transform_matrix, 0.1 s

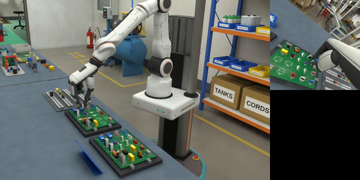R 573 -94 80, 0 0 -100, 92 -39 0, 0, tips 21 51 176, 23 79 178, 10 64 89, -14 60 80, -31 60 72. Base. Camera 1355 882 605, -72 -60 -35, -64 76 3
matrix: 0.387 0.922 -0.004 0.573 0.922 -0.387 -0.001 -0.094 -0.002 -0.003 -1.000 0.080; gripper: 0.000; thumb: 0.021 0.051 0.176; index: 0.023 0.079 0.178; middle: 0.010 0.064 0.089; ring: -0.014 0.060 0.080; little: -0.031 0.060 0.072
base: 0.000 0.000 0.000

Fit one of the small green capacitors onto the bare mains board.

matrix: 0.383 0.924 -0.005 0.583 0.924 -0.383 0.008 -0.054 0.005 -0.008 -1.000 0.074; gripper: 0.001; thumb: 0.023 0.070 0.170; index: 0.026 0.060 0.171; middle: 0.009 0.063 0.089; ring: -0.015 0.060 0.080
